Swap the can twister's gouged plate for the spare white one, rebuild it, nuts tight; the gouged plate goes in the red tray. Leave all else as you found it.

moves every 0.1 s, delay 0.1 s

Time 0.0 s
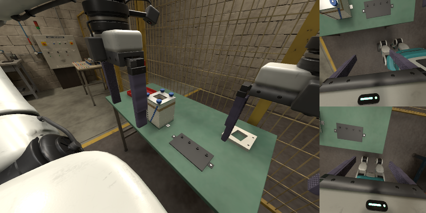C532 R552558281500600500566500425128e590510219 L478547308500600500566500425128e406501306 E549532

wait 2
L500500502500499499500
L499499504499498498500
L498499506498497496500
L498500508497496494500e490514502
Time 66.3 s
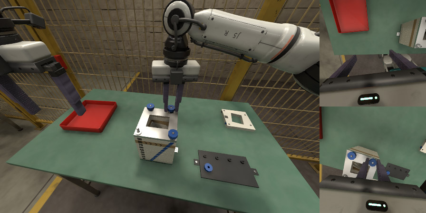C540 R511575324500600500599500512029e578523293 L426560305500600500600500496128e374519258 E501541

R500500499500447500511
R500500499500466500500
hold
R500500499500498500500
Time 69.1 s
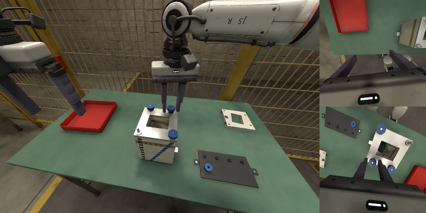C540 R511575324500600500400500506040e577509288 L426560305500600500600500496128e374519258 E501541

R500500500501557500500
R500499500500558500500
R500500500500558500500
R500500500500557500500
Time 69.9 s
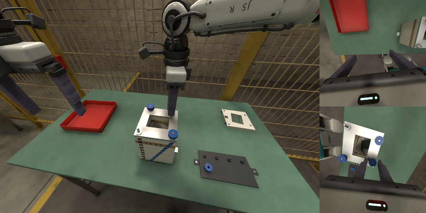C540 R511575324500600500508500600040e573499283 L426560305500600500600500496128e374519258 E501541

hold
R500500500500500500500
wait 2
R500500500500476500500
R500499500500451500500
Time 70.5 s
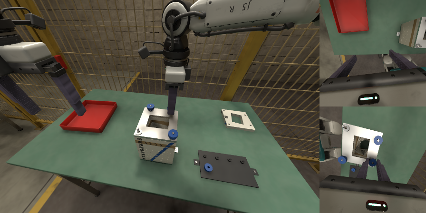C540 R511575324500600500509500600029e573499283 L426560305500600500600500496128e374519258 E501541

R500499500500443500500
R500499500500443500500e504510505
R500499500500443500500
R500499500500442500500
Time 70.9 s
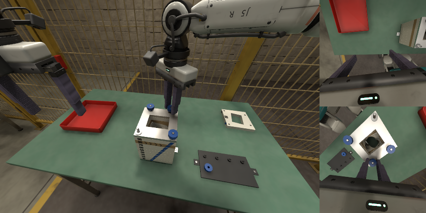C540 R511575323500600500436500577029e575504285 L426560305500600500600500496128e374519258 E501541

R500499500500442500500
R500500500500442500500
R499500500500442500500
R499500500500443500500
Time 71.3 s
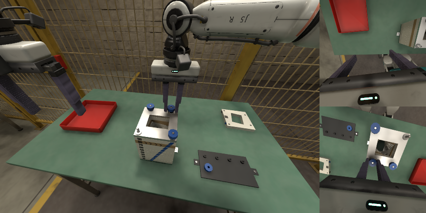C540 R511575323500600500400500500029e577509288 L426560305500600500600500496128e374519258 E501541

R499500500500443500500e500508504
R499499500500442500500
R499500500500442500500
R499499500500442500500
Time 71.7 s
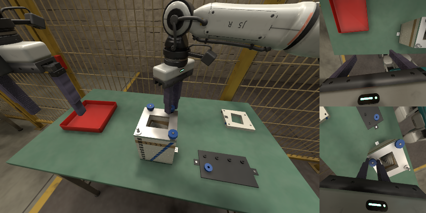C540 R511575323500600500435500424029e578514290 L426560305500600500600500496128e374519258 E501541

R499499500500442500500
R499499500500442500500
R499499500500442500500e499505502
R499499500500442500500
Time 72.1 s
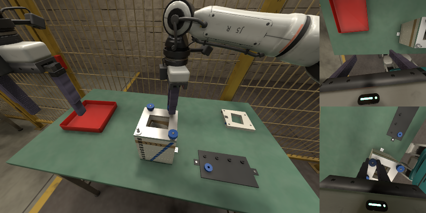C540 R511575324500600500517500401029e578518292 L426560305500600500600500496128e374519258 E501541

R499499499500443500500
R499499499500443500500
R499499499500442500500
R499499499500442500500
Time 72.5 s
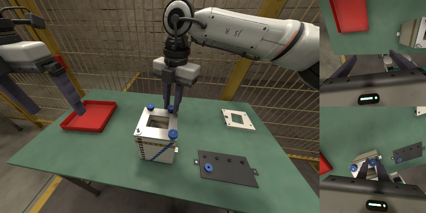C541 R511575324500600500586500449029e578521293 L426560305500600500600500496128e374519258 E501541

R499500499500442500500
R499500499500442500500
R499500499500442500500e499503501
R500500499500446500511
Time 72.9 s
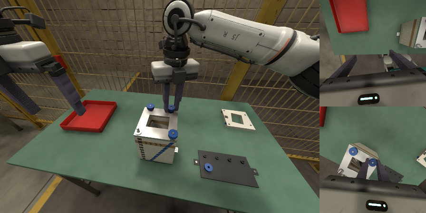C541 R511575324500600500597500522029e577525294 L426560305500600500600500496128e374519258 E501541

R500500499500466500500
hold
hold
R500500500500504500500
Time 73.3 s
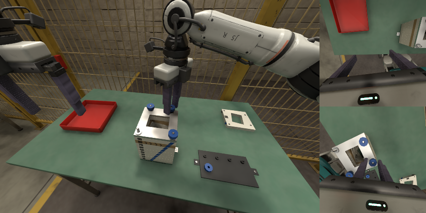C540 R511574323500600500566500576040e577526294 L426560305500600500600500496128e374519258 E501541

R500500500500522500500
R500500500500541500500
R500500500500550500500
R500500500500552500500
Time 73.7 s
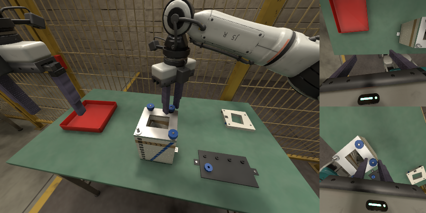C540 R511575323500600500586500551040e577525294 L426560305500600500600500496128e374519258 E501541

R500500500500552500500
R500500500500552500500e502492497
R500500500500552500500
R500499500500552500500
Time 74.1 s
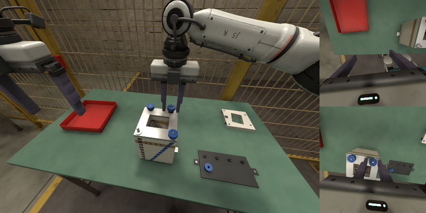C540 R510575323500600500597500475040e578522293 L426560305500600500600500496128e374519258 E501541

R500500500500552500500
R500500500500552501500
R500500500500552501500
R500500500500552500500e501490496
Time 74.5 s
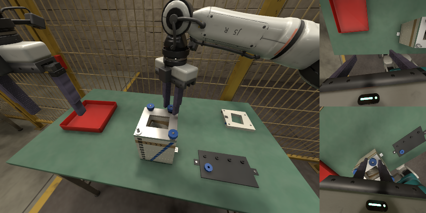C540 R510575323500600500551500414040e578520292 L426560305500600500600500496128e374519258 E501541

R500500500500552500500
R500499500500552500500
R500500500500552500500
R500500500500548500475
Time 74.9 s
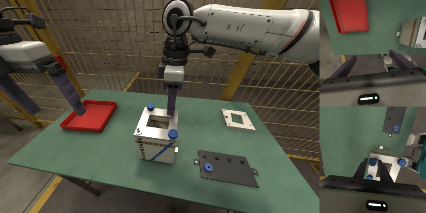C540 R511575323500600500485500401040e578516291 L426560305500600500600500496128e374519258 E501541

R500500500500530500500
R500500500500511500500
hold
hold
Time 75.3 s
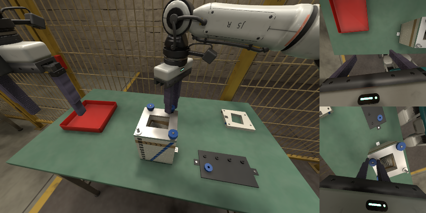C540 R511575324500600500434500425029e578514290 L426560305500600500600500496128e374519258 E501541

hold
R499499500500477500500
R499499500500455500500
R499498500500447500500e500505502
R500497500500446500500
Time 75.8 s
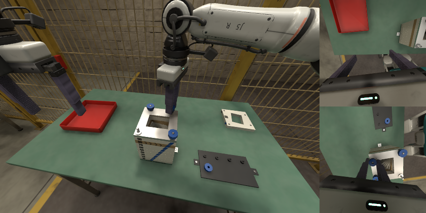C540 R511575324500600500462500408029e577516291 L426560305500600500600500496128e374519258 E501541

R500496500500446500500
R499496500500446500500
R499496500500447500500
R499496500500447500500
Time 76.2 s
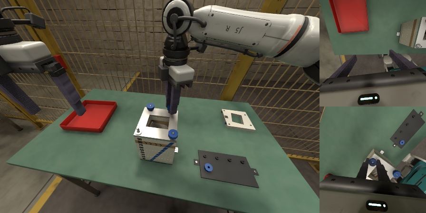C541 R511574323500600500541500409029e578519292 L426560305500600500600500496128e374519258 E501541

R499496500500446500500
R499496500500446500500
R499496500500447500500e499502501
R499496500500447500500e498501501
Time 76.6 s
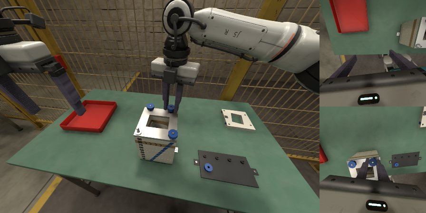C541 R511574323500600500594500467029e578523293 L426560305500600500600500496128e374519258 E501541

R499496500500446500500e499497499
R499496500500446500500e499493498
R499496500500447500500e498497500
R499496500500450500500e499502501
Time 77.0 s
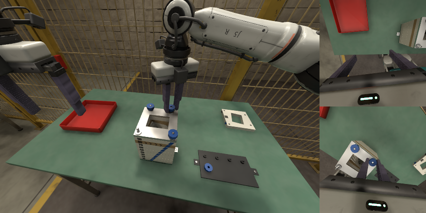C541 R511574323500600500589500545029e578522293 L426560305500600500600500496128e374519258 E501541

R499496500500468500500
hold
R500501500
hold
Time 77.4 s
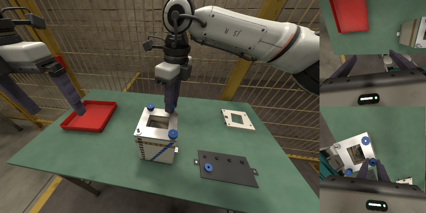C540 R511573324500600500558500581029e577523293 L426560305500600500600500496128e374519258 E501541

R500499500
R500491500500503500500
R502482498500508500500
R511482491500522500500
R522489483500536500500e524488489
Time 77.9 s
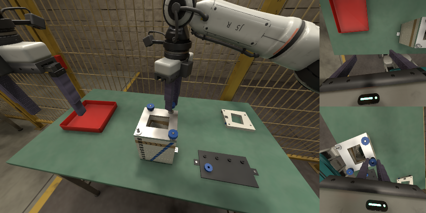C541 R511570323500600500563500578029e577521293 L426560305500600500600500496128e374519258 E501541

R534503475500546500500e539485481
R541518470499552500500e548491476
R541531469499555500500e547503477
R538540470499556500500e543511478
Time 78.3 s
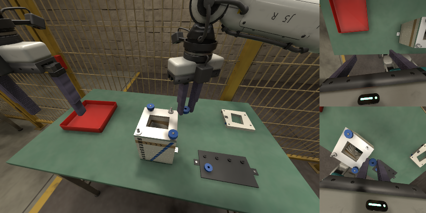C540 R524570313500600501597500523029e593516285 L426560305500600500600500496128e374519258 E501541

R536545471499556500500
R536545472499556501500
R536545473499556501500
R536545473499556500500
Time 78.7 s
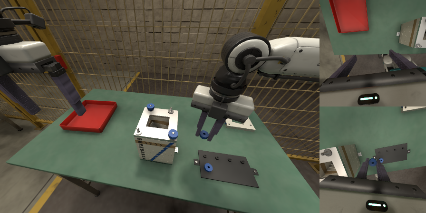C540 R540589301500600501582501443029e611522275 L426560305500600500600500496128e374519258 E501541

R536544473499556500500
R534543474500554500500
R525541480500547499500
R514537488500537499500
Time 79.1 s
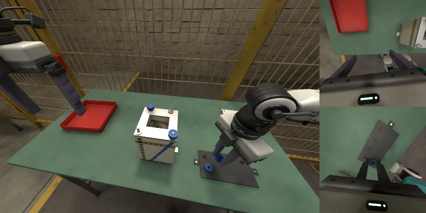C540 R556609289499600500513500401029e625533261 L426560305500600500600500496128e374519258 E501541

R506527495500521500500
R502516499500507500511
R500507500
hold
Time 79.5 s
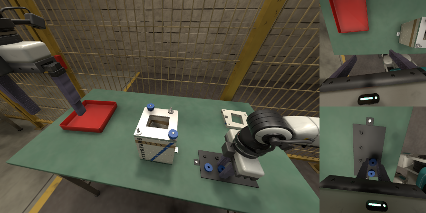C540 R559621286500600500478500403029e628539258 L426560305500600500600500496128e374519258 E501541

hold
hold
hold
R500488500e501492498
R499474501500503500500
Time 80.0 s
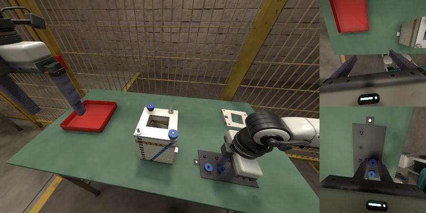C540 R559621286500600500478500403040e627539258 L426560305500600500600500496128e374519258 E501541

R492462502500517500503
R483454503500533500500
R471450506500545500500e479469523
R461450507499551500500e469462530
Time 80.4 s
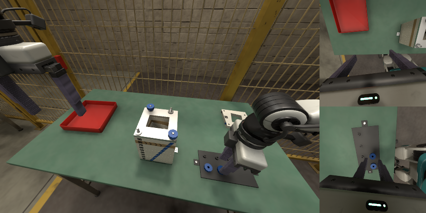C540 R556606286500600501454501411040e626532260 L426560305500600500600500496128e374519258 E501541

R457450508499553500500e463460529
R456450508500553500500e461459523
R456451508500553500500e459459517
R455454508500553501500e457460511
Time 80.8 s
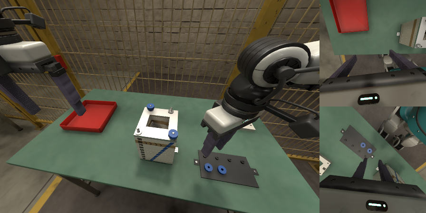C540 R538584290501600500405501469043e611515271 L426560305500600500600500496128e374519258 E501541

R450464509500553501500e451462509
R447477510500551500500
R458495508500543500500
R474510505501533501500
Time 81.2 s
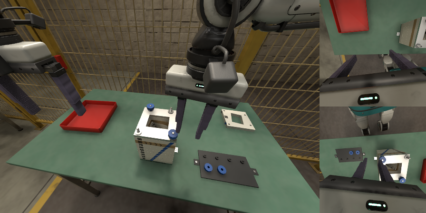C540 R520569293500600500407501538043e589498276 L426560305500600500600500496128e374519258 E501541

R489519503501519501500
R497521501500507501472
R499514500
hold
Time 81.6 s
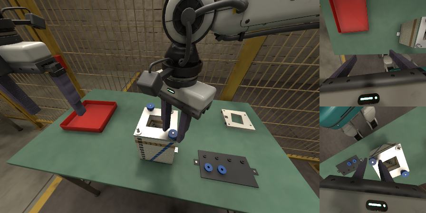C540 R510575295500600500431501572043e582497278 L426560305500600500600500496128e374519258 E501541

hold
hold
hold
hold
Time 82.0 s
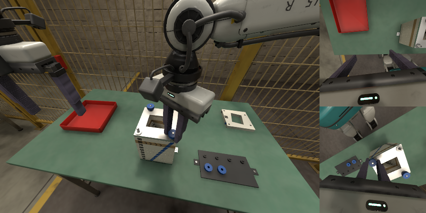C540 R509576295500600500430500572028e582497279 L426560305500600500600500496128e374519258 E501541

hold
R500500501500476500500
R500500501500452500500
R500500501500443500500
R500500501500443500500e503515509
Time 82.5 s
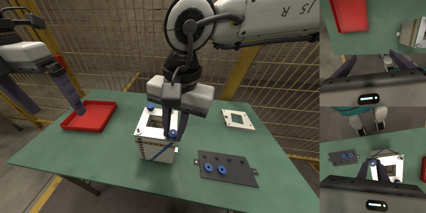C540 R510576295500600500406500534028e583501281 L426560305500600500600500496128e374519258 E501541

R500500501500443500500
R499500501500442500500
R499500501500442500500
R499500501500443500500
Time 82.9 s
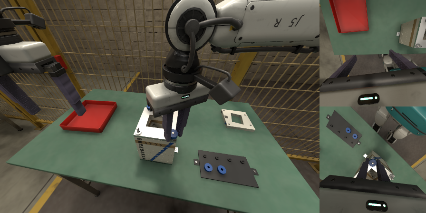C540 R510576295500600500413500451028e584508285 L426560305500600500600500496128e374519258 E501541

R499500501500443500500e500513506
R498500501500443500500
R498500500500443500500
R498500500500442500500
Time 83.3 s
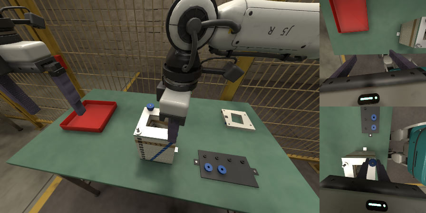C540 R510575295501600500480500402028e584514288 L426560305500600500600500496128e374519258 E501541

R498500500499442500500
R498500500499443500500e498511505
R498500499499443501500
R498500499499443501500
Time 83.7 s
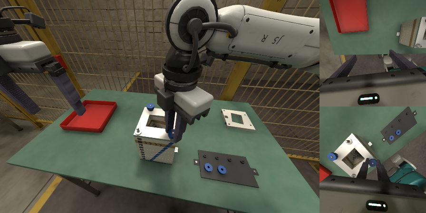C540 R510575295501600501561500421028e584520290 L426560305500600500600500496128e374519258 E501541

R498500499499443500500e499504502
R499500499499442500500e499499500
R499500499499442500500e499502501
R499500499500443500500e499497499
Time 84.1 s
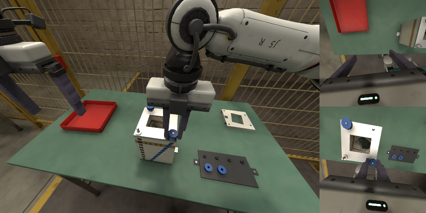C540 R510576296500600500600500495028e584522291 L426560305500600500600500496128e374519258 E501541

R499500499500443500500
R500500499500443500500
R500500499500443500500e496511504
R500500499500447499512
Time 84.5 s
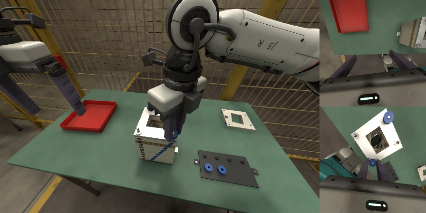C541 R510575295500600500569500572028e583524292 L426560305500600500600500496128e374519258 E501541

R500500499500467499500
R500500499500488500500
hold
hold
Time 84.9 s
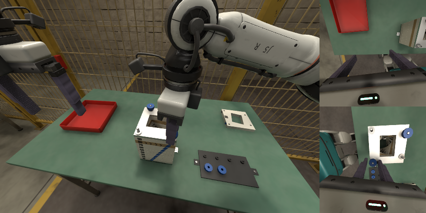C540 R509575295500600500535500594040e582527293 L426560305500600500600500496128e374519258 E501541

hold
R500500501500504500500
R500500500500524500500e502491497
R500500500500546500500e505476492
R501500500500556500500
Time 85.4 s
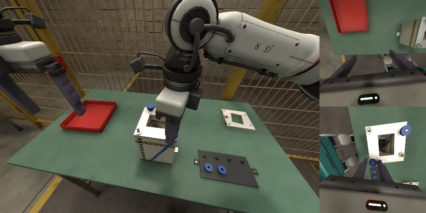C540 R509575295500600500549500587040e583526293 L426560305500600500600500496128e374519258 E501541

R501499500500558500500e503482493
R500500500500558500500
R500500500500557500500e502484493
R500500500500557501500
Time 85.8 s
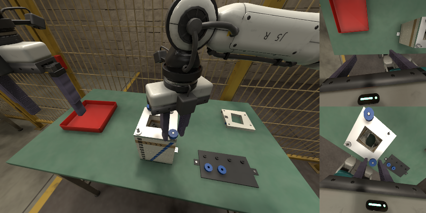C540 R510575295500600500598499520040e584517289 L426560305500600500600500496128e374519258 E501541

R500499500500558501500
R500500500500558500500
R500500500500557500500
R499500500500557500500
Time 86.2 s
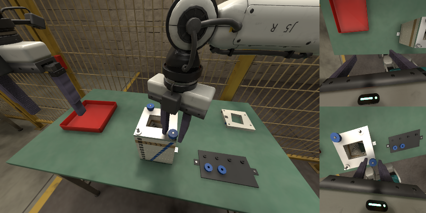C540 R510575295500600500585500447040e584511287 L426560305500600500600500496128e374519258 E501541

R500500500500558501500
R500500500500558501500
R500500500500557500500e498483491
R500500500500557500500
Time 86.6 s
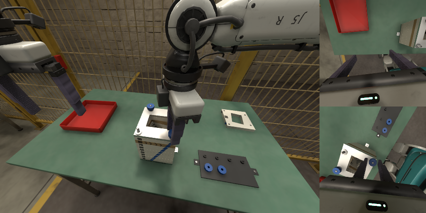C540 R510575295500600500503500400040e584506284 L426560305500600500600500496128e374519258 E501541

R500499500500558500500
R500500500500558500500e496483488
R500500500500557500500
R500500499500557500500
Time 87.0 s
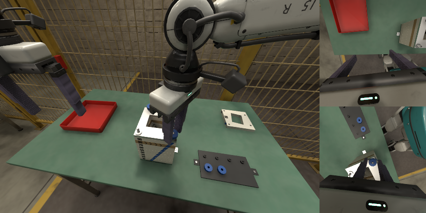C540 R510576295500600500433500425040e582498279 L426560305500600500600500496128e374519258 E501541

R500500500500558500500e492480486
R500500500500558500500
R500499500500557500500
R500500500500557500500
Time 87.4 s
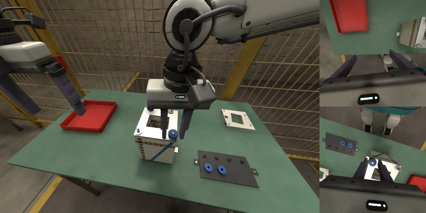C540 R510576295500600500401500514040e579490273 L426560305500600500600500496128e374519258 E501541

R500500500500557499500
R500500499500557499500e483481480
R499499500501554500475
R500499500500534500500
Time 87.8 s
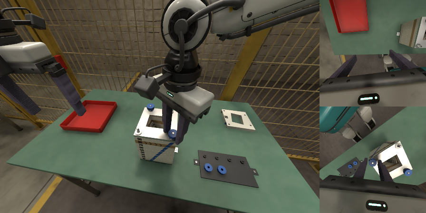C540 R510576295500600500446500584040e574482266 L426560305500600500600500496128e374519258 E501541

hold
R501501501500501500500
hold
hold
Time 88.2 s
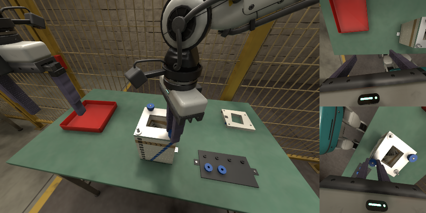C540 R509575295500600500474500597029e571479263 L426560305500600500600500496128e374519258 E501541

hold
hold
R500501500500476500500
R500501500500451500500
R500501500500442500500
